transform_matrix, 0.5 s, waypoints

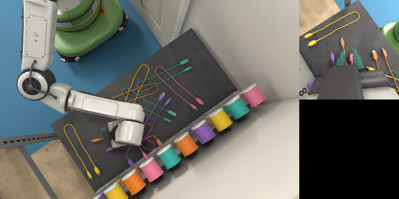R 806 -210 66, -27 -43 -86, -91 41 8, 26. Base. Camera 877 -49 1124, -8 6 -100, 58 81 0
matrix: -0.315 -0.909 -0.275 0.806 -0.802 0.409 -0.434 -0.210 0.507 0.084 -0.858 0.066; gripper: 0.026
base: 0.000 0.000 0.000

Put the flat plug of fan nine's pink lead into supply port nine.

matrix: -0.408 -0.853 -0.326 0.799 -0.764 0.515 -0.390 -0.210 0.500 0.090 -0.861 0.048
